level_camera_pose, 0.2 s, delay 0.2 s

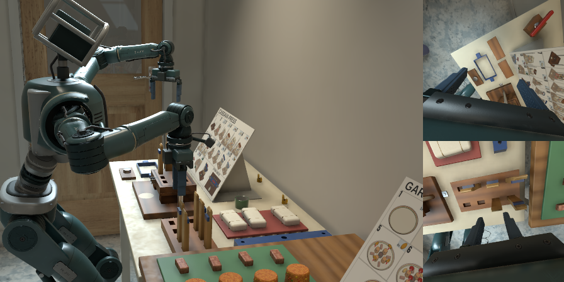R -78 475 1270, 0 100 0, 34 0 -94, 42. L -185 352 2031, 0 100 0, 92 0 -39, 110. Base. Camera 658, 1 26 97, 100 -3 0
R481619568500600500534500406042 L454588758500600500592500461110 B500500500

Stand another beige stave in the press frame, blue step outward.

R481619566501600500529500404042
